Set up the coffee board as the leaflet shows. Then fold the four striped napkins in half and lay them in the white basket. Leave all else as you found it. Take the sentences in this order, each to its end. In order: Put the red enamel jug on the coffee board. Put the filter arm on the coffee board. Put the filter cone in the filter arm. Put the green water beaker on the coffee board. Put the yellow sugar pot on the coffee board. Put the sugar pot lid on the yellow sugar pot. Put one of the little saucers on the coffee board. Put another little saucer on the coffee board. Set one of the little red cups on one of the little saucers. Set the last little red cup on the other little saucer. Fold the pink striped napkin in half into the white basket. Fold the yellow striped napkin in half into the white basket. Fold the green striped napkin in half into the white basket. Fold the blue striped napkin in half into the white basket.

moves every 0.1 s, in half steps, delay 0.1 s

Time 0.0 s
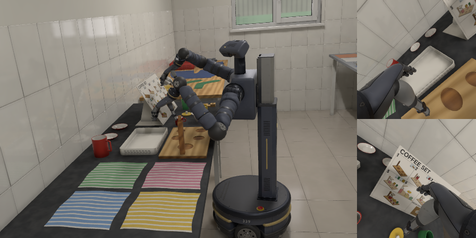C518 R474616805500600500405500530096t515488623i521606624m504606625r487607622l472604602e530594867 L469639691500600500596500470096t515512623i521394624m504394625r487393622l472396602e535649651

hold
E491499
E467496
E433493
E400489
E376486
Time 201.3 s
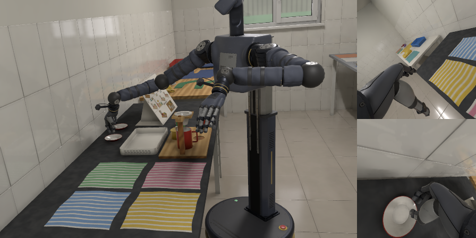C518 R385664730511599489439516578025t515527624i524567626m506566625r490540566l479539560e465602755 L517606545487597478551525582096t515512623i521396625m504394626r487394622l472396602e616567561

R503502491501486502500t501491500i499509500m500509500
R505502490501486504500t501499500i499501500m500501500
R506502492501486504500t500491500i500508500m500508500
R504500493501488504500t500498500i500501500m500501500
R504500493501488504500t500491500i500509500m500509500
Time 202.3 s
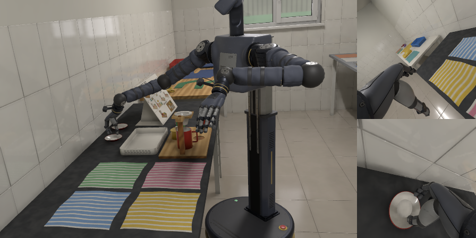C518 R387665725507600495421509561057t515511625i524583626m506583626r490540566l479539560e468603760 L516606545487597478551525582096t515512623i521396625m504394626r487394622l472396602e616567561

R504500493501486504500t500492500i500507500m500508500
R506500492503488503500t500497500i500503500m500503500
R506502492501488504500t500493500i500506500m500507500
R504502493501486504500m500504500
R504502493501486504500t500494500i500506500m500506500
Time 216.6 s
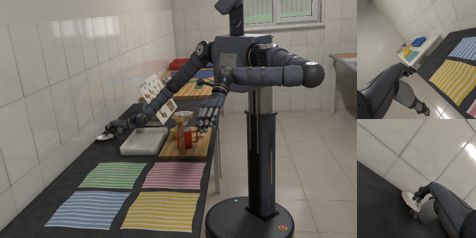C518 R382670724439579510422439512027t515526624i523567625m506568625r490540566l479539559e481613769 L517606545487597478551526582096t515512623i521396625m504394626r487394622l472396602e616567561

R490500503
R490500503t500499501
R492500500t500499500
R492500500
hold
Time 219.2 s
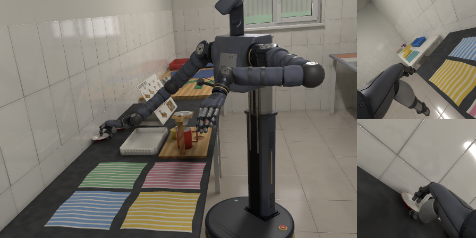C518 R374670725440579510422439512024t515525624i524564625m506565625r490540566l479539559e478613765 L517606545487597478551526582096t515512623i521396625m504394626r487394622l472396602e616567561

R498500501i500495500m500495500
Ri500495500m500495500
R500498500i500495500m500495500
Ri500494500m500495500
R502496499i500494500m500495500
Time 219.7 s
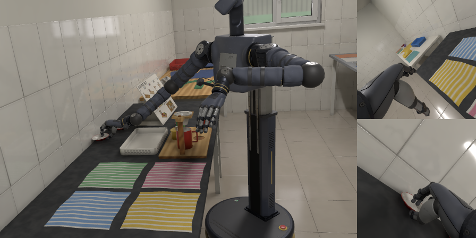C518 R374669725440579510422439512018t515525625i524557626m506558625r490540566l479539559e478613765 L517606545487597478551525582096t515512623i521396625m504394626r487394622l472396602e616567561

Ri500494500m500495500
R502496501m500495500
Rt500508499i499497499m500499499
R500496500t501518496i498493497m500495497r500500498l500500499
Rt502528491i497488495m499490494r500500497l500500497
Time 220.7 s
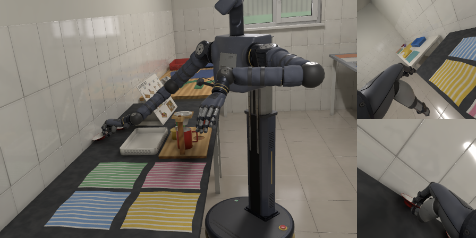C518 R374668725439579510422438512000t515535623i522547625m505549624r490540561l479539555e478612766 L517606545487597478551525582096t515512623i521396625m504394626r487394622l472396602e616567561

Rt503527488l500500498
Rm500489493r500501498l500501498
R500500500
R502498499
R504496501r499501498l500501499
R506492500
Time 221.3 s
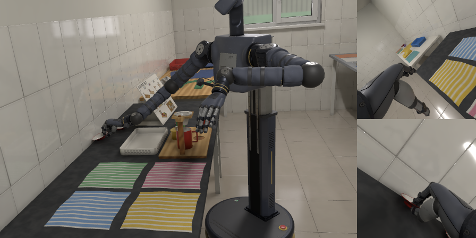C518 R374668725439579510422439512000t515535623i522547625m505548624r490541558l479541552e478612766 L516606545487597478551525582096t515512623i521396625m504394626r487394622l472396602e616567561

R508490500
R510488499r500502499
R512486498
R512484498
R511484497
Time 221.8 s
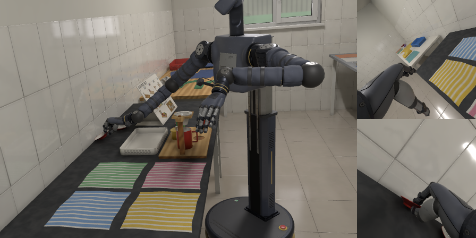C518 R377665725439579510422439512000t515536623i522548625m505548624r490543556l478541551e479611769 L516606545487597478551525582096t515512623i521396625m504394626r487394622l472396602e616567561

R510486499
R508490500
R504494501
hold
hold
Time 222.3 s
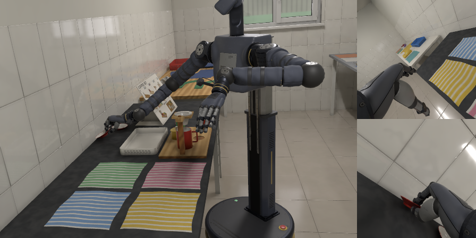C518 R379663725439579510422439512000t515536623i522548625m505548624r490543556l478541551e479610771 L516606545487597478551525582096t515512623i521396625m504394626r487394622l472396602e616567561

hold
R502496499
R506494498501500502500
R513490496499498504500e501492510
R519488494500496506500
R525484494500496506500
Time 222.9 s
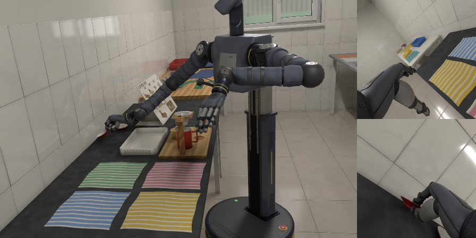C518 R381661724438578509423437512000t515536623i522548625m505548624r490543556l478541551e480609772 L516606545487597478551525582096t515512623i521396625m504394626r487394622l472396602e616567561

R531482493502496508500
R533478492500496508500t502526489i496484492
R535476491500496508500
R537474491501494510500
R536476489501492510500
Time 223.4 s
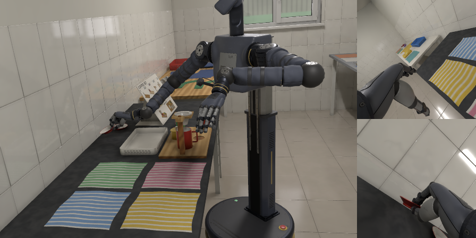C518 R389655722432573507427432508000t515535623i523547625m505549624r490543556l478541551e482608778 L516606545487597478551525582096t515512623i521396625m504394626r487394622l472396602e616567561

R534476490500492508500
R534476490500492508500
R533478490500492508500
R530480489500494508500
R526482490500494506500
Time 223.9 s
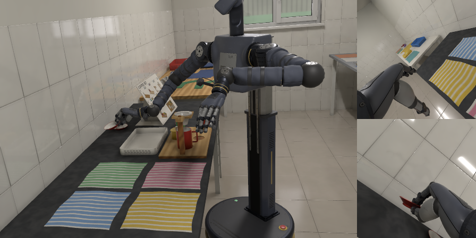C518 R398649719426567503433426503000t515535623i524547625m505549624r490543556l478541551e485605783 L516606545487597478551525582096t515512623i521396625m504394626r487394622l472396602e616567561

R521486494502494506500
R514490498501496504500
R510494497
hold
hold
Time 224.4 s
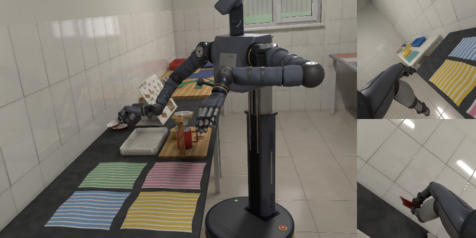C518 R402646717424565500435424500000t515535623i524547625m505549624r490543556l478541551e486603785 L516606545487597478551525582096t515512623i521396625m504394626r487394622l472396602e616567561

hold
R505498496501498502500
R511494495e497494503
R522490489499496502500e497492505
R529484485499494504500
R538484480500494506500
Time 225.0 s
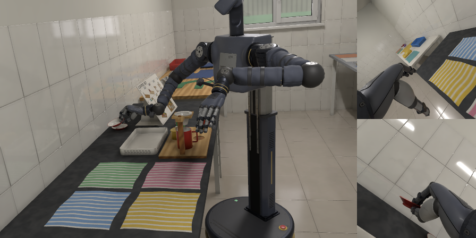C518 R405644715423563498437423499000t515535623i524547625m505549624r490543556l478541551e485602786 L516606545487597478551525582096t515512623i521396625m504394626r487394622l472396602e616567561

R542482479500492506500
R545482476500492506500
R543480476500492506500
R539482478499492504500
R533484484499494504500
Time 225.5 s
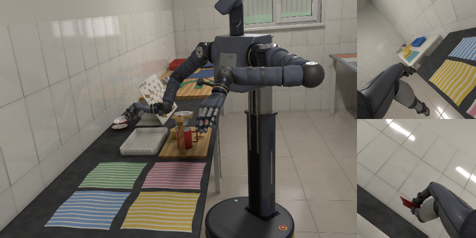C518 R416639709420559493441419495000t515535623i524547625m505549624r490543556l478541551e487603787 L517606545487597478551525582096t515512623i521396625m504394626r487394622l472396602e616567561

R524488489499496504500
R514494492
R507496496
hold
hold
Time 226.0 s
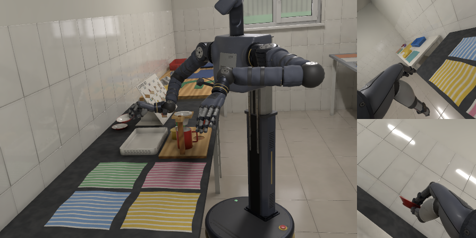C518 R420637707419558491443418494000t515535623i524547625m505549624r490543556l478541551e488603788 L516606545487597478551525582096t515512623i521396625m504394626r487394622l472396602e616567561

R500500500t503526489i494484491m499488492
hold
B493500500
Rm498489493 B481500500
B467500500
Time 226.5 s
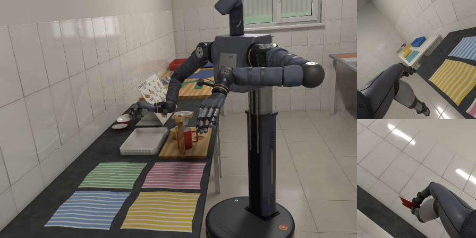C518 R421638707419558491443418493000t515535623i523546624m507549624r490543556l478541551e489603788 L517606546487597479551525583096t515512623i521396625m504394626r487394622l472396602e616567561

B455500499
B445500499
B439500499
B437500500
B437500500
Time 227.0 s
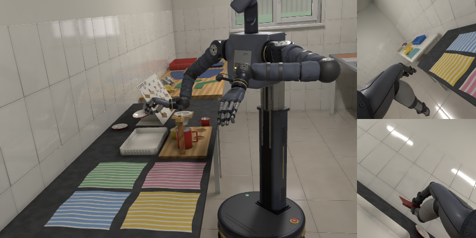C518 R444637723419558491443418494000t515535623i523546624m506549624r490543556l478541551e509603802 L540606562487597478551525582096t515512623i521396625m504394626r487394622l472396602e636567575

B441500499
B447500499
B457500499
B469500500
B483500500
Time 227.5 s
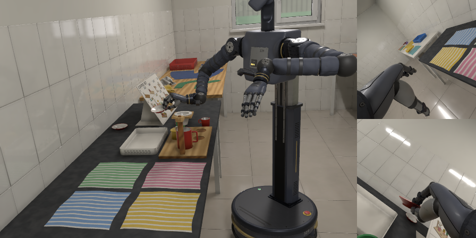C518 R468637740418557491443418494000t515535623i523546624m506549624r490543556l478541551e534603819 L563605578486597478551526582096t515512623i521396625m504394626r487394622l472396602e660567591

hold
hold
hold
hold
hold
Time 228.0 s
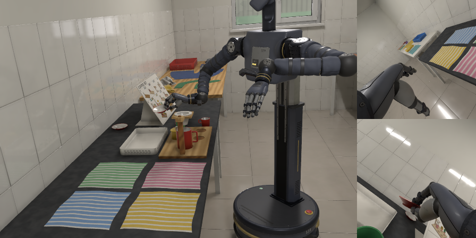C518 R469638740419558491443418494000t515535623i523546624m506549624r490543556l478541551e537603822 L564606579487597479551525582096t515512623i521396625m504394626r487394622l472396602e664567594

hold
hold
hold
E507503
E529513
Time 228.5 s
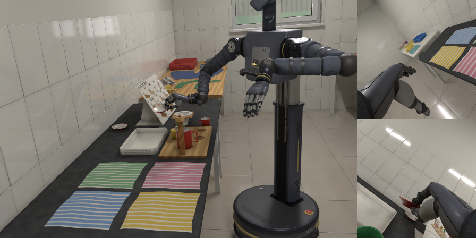C518 R469637740419558491443418494000t515535623i523546624m506549624r490543556l478541551e537603821 L565606579487597478551525582096t515512623i521396625m504394626r487394622l472396602e664567594

E560526
E587538
E596542
E583537
Rt504526489m498488492 E554524
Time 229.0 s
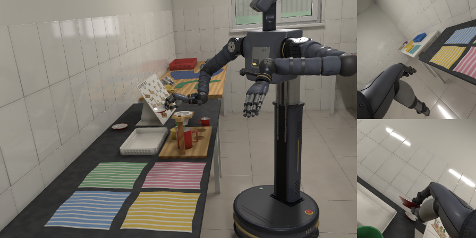C518 R469637740419558491443418494000t515535623i523546624m506549624r490543556l478541551e537603821 L565606579487597478551525582096t515512623i521396625m504394626r487394622l472396602e664567594

hold
hold
hold
hold
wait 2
R505500497
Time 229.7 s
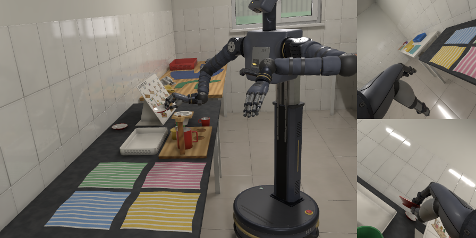C518 R469637741419558491443418494000t516535623i523546624m507549624r490543556l478541551e537603821 L565606579487597478551525582096t515512623i521396625m504394626r487394622l472396602e664567594

R509500494500498500500
R519500487500496500500
R526500481498494500500
R536502474498492500500
R543502470498490500500
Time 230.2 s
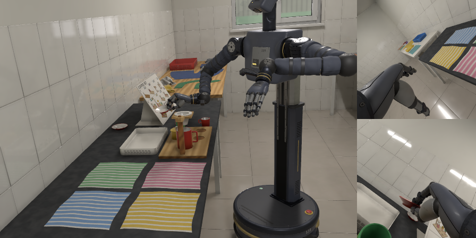C518 R474637737419558488443418493000t516535623i523546624m507549624r490543556l478541551e538604821 L565606579487597478551525582096t515512623i521396625m504394626r487394622l472396602e664567594

R547502466498490500500
R550502465498488500500
R552502463496488499500
R552502461496488499500e507520487
R552502461498488500500e507520485
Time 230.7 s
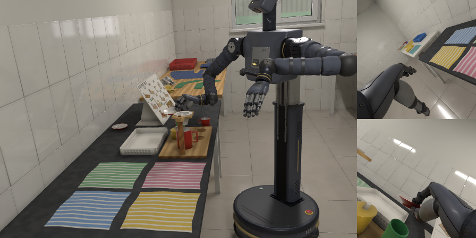C518 R487638727421558479443418489000t516535623i523546624m507549624r490543556l478541551e541609819 L565606579487597478551525582096t515512623i521396625m504394626r487394622l472396602e664567594

R550502461498488500500e511520486
R550502463498488500500e513522486
R552504463496488499500e513524484
R552502463496488499500e513524484
R552502461498488500500e514524482
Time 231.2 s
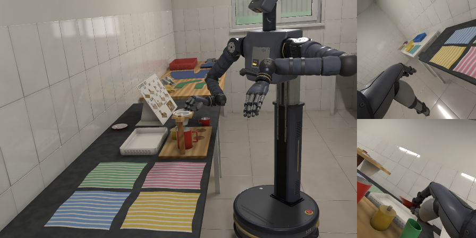C518 R501639717424558469444418485000t516535623i523546624m507549624r490543556l478541551e544615815 L565606579487597478551525582096t515512623i521396625m504394626r487394622l472396602e664567594

R550502461498488500500e514524480
R550506463496488499500e516524481
R545510466498490500500e516522481
R539518467498492500500e514524478
R531526467498492500500
